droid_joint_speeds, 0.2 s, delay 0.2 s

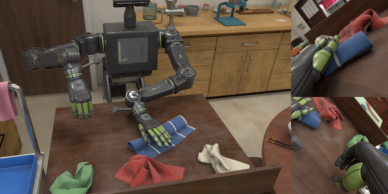R joints 92 57 -73 100 -103 76 -152, 539 -257 889, 0 0 -100, 96 27 0, 20, tips 15 29 124, 21 64 125, 4 64 125, -13 65 122, -27 67 109. L joints 76 2 -89 75 9 -88 101, 641 -24 760, 51 7 -86, -79 -36 -50, 30, tips 56 -104 74, 27 -143 97, 4 -154 102, -18 -145 98, -40 -122 87. Torso joints 218. Base. Camera 1386 -207 1496, -82 18 -54, 20 98 1

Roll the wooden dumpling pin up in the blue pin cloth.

[0.00, 0.00, 0.00, 0.00, 0.00, 0.00, 0.00, 0.79, 0.000, 0.000, 0.000, 0.000, 0.000, 0.000, 0.000, 0.000, 0.000, 0.000, 0.000, 0.000, 0.000, 0.000, 0.000, 0.01, 0.03, 0.02, -0.08, 0.00, 0.11, -0.04, 0.69, 0.004, 0.005, 0.002, 0.000, 0.000, 0.000, 0.000, 0.000, 0.000, 0.000, 0.000, 0.000, -0.003, 0.000, -0.006, 0.000, 0.000, 0.000, 0.00]
